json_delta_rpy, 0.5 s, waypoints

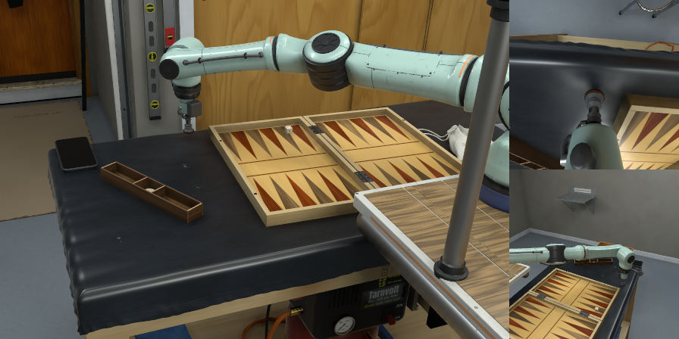R 902 404 18, 0 0 -100, 30 -95 0, 0. Camera -505 781 670, 82 -33 -46, -36 -93 3

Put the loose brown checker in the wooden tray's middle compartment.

{"arm": {"position": {"x": -27.7, "y": 17.1, "z": 42.0}, "rotation": {"roll": 0.0, "pitch": 0.2, "yaw": 0.0}}}
